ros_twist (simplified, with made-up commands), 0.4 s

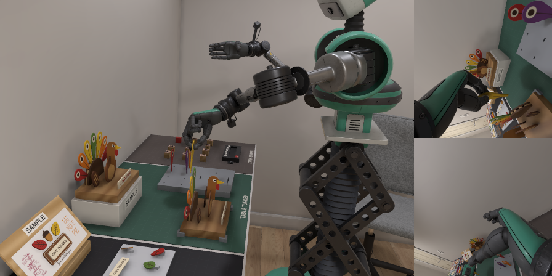R 471 -200 458, 16 99 -1, 99 -16 -5, 96, tips 15 -12 123, 21 106 124, 4 106 125, -13 107 122, -28 104 102. L 472 270 189, 4 77 -63, -100 1 -6, 0, tips 15 -40 124, 24 -53 125, 7 -53 125, -10 -42 56, -22 -42 51. Base. Camera 202 1407 589, 19 -93 -30, -98 -21 5

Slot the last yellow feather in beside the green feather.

right_twist: {linear: {x: 0.000, y: 0.000, z: 0.000}, angular: {x: 0.00, y: 0.00, z: 0.00}}
right_gripper: {position: 0.096}
right_thumb: {thumb_x: 0.000, thumb_y: 0.000, thumb_z: 0.000}
right_index: {index_x: 0.000, index_y: 0.000, index_z: 0.000}
right_middle: {middle_x: 0.000, middle_y: 0.000, middle_z: 0.000}
right_ring: {ring_x: 0.000, ring_y: 0.000, ring_z: 0.000}
right_little: {little_x: 0.000, little_y: 0.000, little_z: 0.000}
left_twist: {linear: {x: -0.059, y: 0.120, z: -0.019}, angular: {x: 0.12, y: 0.00, z: 0.01}}
left_gripper: {position: 0.000}
left_thumb: {thumb_x: 0.000, thumb_y: 0.000, thumb_z: 0.000}
left_index: {index_x: 0.000, index_y: 0.000, index_z: 0.000}
left_middle: {middle_x: 0.000, middle_y: 0.000, middle_z: 0.000}
left_ring: {ring_x: 0.000, ring_y: 0.000, ring_z: 0.000}
left_little: {little_x: 0.000, little_y: 0.000, little_z: 0.000}
cmd_vel: {linear: {x: 0.000, y: 0.000}, angular: {z: 0.000}}
